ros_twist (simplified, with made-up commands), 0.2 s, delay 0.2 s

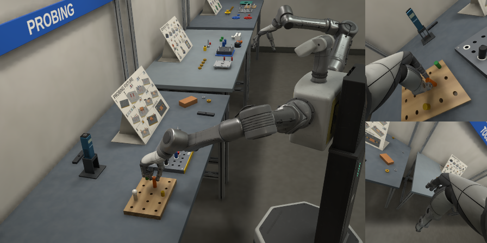R 508 -442 298, 0 0 -100, 100 0 0, 104, tips 9 -10 133, 25 112 135, 7 113 135, -11 113 131. L 484 657 70, 0 0 -100, -93 -37 0, 3, tips 16 -35 134, 17 -63 135, 7 -47 78, -11 -43 69. Base. Camera -357 1549 1000, 53 -70 -48, -81 -58 -5

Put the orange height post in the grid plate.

right_twist: {linear: {x: 0.000, y: 0.000, z: 0.000}, angular: {x: 0.00, y: 0.00, z: 0.00}}
right_gripper: {position: 0.104}
right_thumb: {thumb_x: 0.000, thumb_y: 0.000, thumb_z: 0.000}
right_index: {index_x: 0.000, index_y: 0.000, index_z: 0.000}
right_middle: {middle_x: 0.000, middle_y: 0.000, middle_z: 0.000}
right_ring: {ring_x: 0.000, ring_y: 0.000, ring_z: 0.000}
left_twist: {linear: {x: 0.004, y: -0.003, z: 0.043}, angular: {x: 0.00, y: 0.00, z: 0.00}}
left_gripper: {position: 0.000}
left_thumb: {thumb_x: 0.000, thumb_y: 0.000, thumb_z: 0.000}
left_index: {index_x: 0.000, index_y: 0.000, index_z: 0.000}
left_middle: {middle_x: 0.000, middle_y: 0.000, middle_z: -0.006}
left_ring: {ring_x: 0.000, ring_y: 0.000, ring_z: -0.005}
cmd_vel: {linear: {x: 0.000, y: 0.000}, angular: {z: 0.00}}
